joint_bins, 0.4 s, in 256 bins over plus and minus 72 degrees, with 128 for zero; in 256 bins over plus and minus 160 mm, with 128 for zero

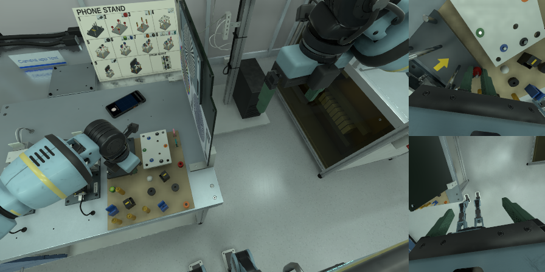R joints 108 39 -64 111 -75 115 -104, 393 -179 349, 0 0 -100, 0 -100 0, 110. L joints 88 43 -92 96 77 -79 2, 475 227 37, 0 0 -100, -80 -60 0, 19. Torso joints 493. Base. Camera 195 80 655, 46 -18 -87, -30 -95 4

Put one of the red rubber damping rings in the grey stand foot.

128 128 128 128 128 128 128 255 128 128 128 128 128 128 128 25 128 128 128 128
